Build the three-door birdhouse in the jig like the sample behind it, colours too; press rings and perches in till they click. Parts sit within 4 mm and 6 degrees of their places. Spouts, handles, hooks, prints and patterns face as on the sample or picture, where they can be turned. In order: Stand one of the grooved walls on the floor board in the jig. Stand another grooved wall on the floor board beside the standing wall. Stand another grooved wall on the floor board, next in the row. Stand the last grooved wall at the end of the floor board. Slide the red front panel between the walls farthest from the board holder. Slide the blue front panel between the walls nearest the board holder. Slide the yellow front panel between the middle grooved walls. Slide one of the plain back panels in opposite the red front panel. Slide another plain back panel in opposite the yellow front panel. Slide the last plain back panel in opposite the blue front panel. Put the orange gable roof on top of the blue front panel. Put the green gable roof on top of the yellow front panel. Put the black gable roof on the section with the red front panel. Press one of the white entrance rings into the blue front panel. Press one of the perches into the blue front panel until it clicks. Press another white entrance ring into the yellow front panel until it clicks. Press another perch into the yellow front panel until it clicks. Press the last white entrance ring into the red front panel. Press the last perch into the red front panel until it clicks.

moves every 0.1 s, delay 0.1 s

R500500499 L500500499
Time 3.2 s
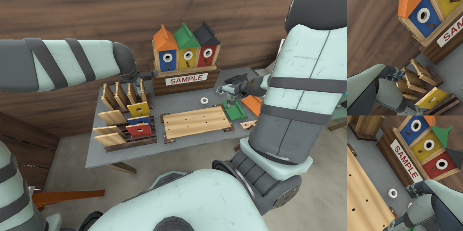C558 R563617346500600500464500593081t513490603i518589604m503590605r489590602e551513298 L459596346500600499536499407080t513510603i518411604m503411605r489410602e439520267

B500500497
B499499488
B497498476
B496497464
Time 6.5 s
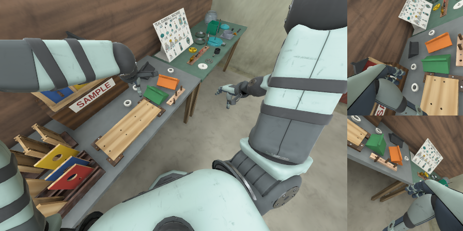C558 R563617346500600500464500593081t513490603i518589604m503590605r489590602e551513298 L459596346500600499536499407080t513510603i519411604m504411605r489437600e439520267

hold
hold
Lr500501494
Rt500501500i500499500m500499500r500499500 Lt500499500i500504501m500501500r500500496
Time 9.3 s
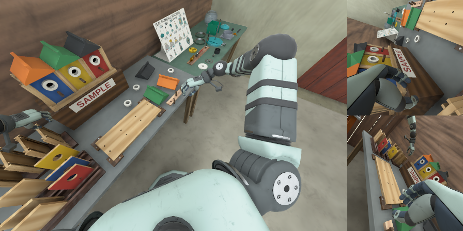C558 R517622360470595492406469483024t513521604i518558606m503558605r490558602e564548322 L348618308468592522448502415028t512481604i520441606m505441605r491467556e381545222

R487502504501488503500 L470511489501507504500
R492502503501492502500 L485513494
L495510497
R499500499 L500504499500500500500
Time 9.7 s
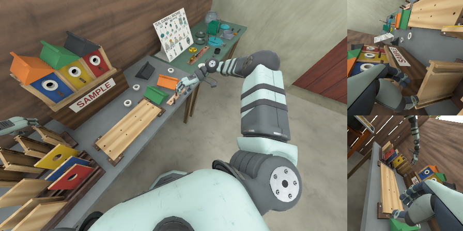C558 R513622362468594489411466469024t513521604i518558606m503558605r490558602e565556324 L338623304466591525441500420028t512481604i520441606m505441605r491467556e379550224

L501500499
hold
hold
hold
R501501499
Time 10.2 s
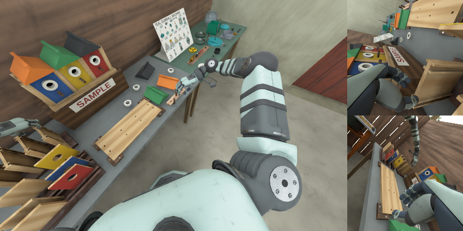C558 R512622362468594489411466469024t513521604i518558606m503558605r490558602e564556325 L337623304466591525441500420028t512481604i520441606m505441605r491467556e379551224

R501501498
L501501499
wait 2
L501500499
L502502499
L503507498
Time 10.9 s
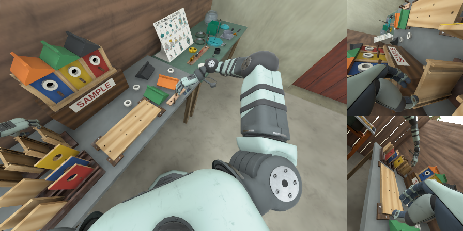C558 R512622362468594489411466469024t513521604i518558606m503558605r490558602e564556325 L337623304466591525441500420028t512481604i520441606m505441605r491467556e379551224

L503513497
L502518497
L502519498
L501516498
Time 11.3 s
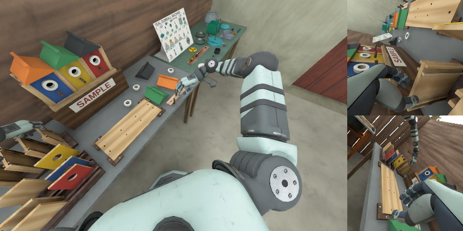C558 R512622362468594489411466469024t513521604i518558606m503558605r490558602e564556325 L338629304466591525441500420028t512481604i520441606m505441605r491467556e378553225

L501511499
L501505499
hold
hold
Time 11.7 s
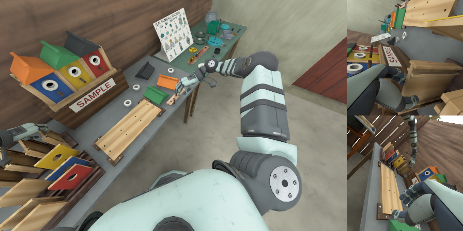C558 R512622362468594489411466469024t513521604i518558606m503558605r490558602e564556325 L338633304466591525441500420028t512481604i520441606m505441605r491467556e378555225

Lt500492500i498505500m498506501r500501495
Lt500485500i499507500m498509499
Lt501485499i499508499m499509498r500501495
Lt501486498i500509499m500510497
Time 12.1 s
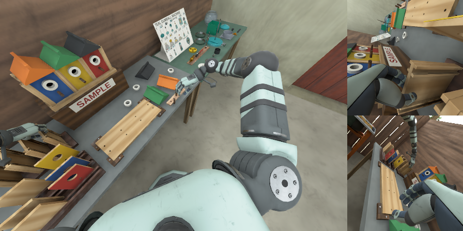C558 R512622362468594489411466469024t513521604i518558606m503558605r490558602e564556325 L338633304466591525441500420009t513469604i518447605m503448605r491468551e378555225

Lt501490498i499509498m500509497
Lt502484495i499509498m500510496
Lt503478491i499510496m501511494
Lt503475489
Lt503475488
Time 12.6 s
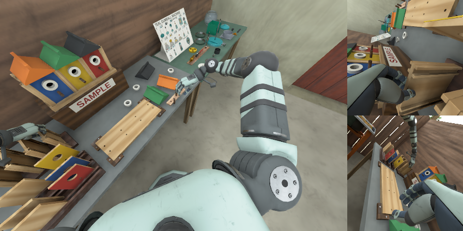C558 R512622362468594489411466469024t513521604i518558606m503558605r490558602e564556325 L338632304466591525441500420004t513467605i518450605m504451604r491468550e378555225

Lt503474488i499509497
Lt503474487
hold
L500499499
L501491499
L502481500500499500500
